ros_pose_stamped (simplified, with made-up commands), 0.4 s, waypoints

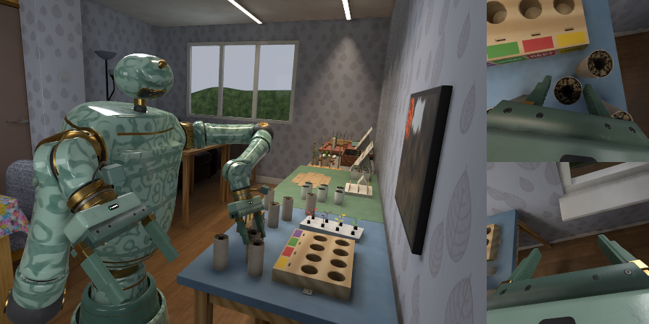R 455 -408 242, 71 1 -70, 0 -100 -1, 110. L 455 95 84, 41 -17 -90, -40 -92 -1, 62. Base. Camera 730 -740 502, -36 91 -20, 93 37 5
right_pose: {position: {x: 0.4551, y: -0.4081, z: 0.2419}, orientation: {x: -0.923, y: 0.001, z: -0.386, w: 0.004}}
right_gripper: {position: 0.1100}
left_pose: {position: {x: 0.4548, y: 0.0946, z: 0.0835}, orientation: {x: 0.954, y: -0.199, z: 0.222, w: 0.044}}
left_gripper: {position: 0.0623}
base: {forward: 0.0000, left: 0.0000, turn_left: 0.000}

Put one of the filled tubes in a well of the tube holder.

right_pose: {position: {x: 0.4549, y: -0.4082, z: 0.2421}, orientation: {x: -0.922, y: 0.001, z: -0.386, w: 0.004}}
left_pose: {position: {x: 0.4540, y: 0.0947, z: 0.0740}, orientation: {x: 0.954, y: -0.199, z: 0.221, w: 0.045}}
left_gripper: {position: 0.0553}
base: {forward: 0.0000, left: -0.0002, turn_left: 0.000}
